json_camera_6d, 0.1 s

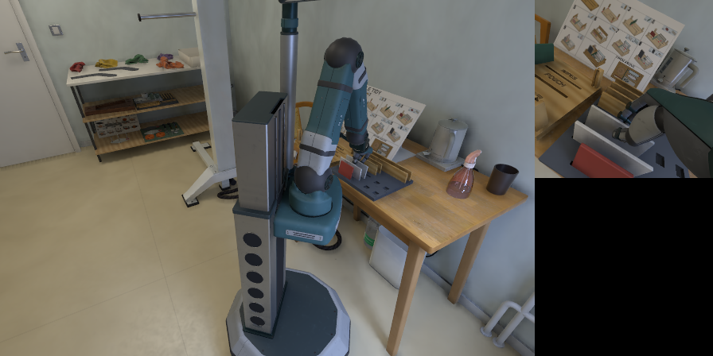R 392 -65 1283, -13 66 74, 86 -30 42, 2, tips 15 37 125, 24 55 125, 7 54 126. Base. Camera 1475, -2 -83 -56
{"arm": {"position": [0.392, -0.065, 1.283], "rotation": [-0.497, -0.686, 0.532, 0.858, -0.297, 0.419], "gripper": 0.002, "thumb": [0.015, 0.037, 0.125], "index": [0.024, 0.055, 0.125], "middle": [0.007, 0.054, 0.126]}, "base": [0.000, 0.000, 0.000]}

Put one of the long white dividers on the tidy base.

{"arm": {"position": [0.392, -0.065, 1.283], "rotation": [-0.497, -0.686, 0.531, 0.858, -0.297, 0.419], "gripper": 0.000, "thumb": [0.016, 0.049, 0.121], "index": [0.023, 0.051, 0.124], "middle": [0.006, 0.049, 0.123]}, "base": [0.000, 0.000, 0.000]}
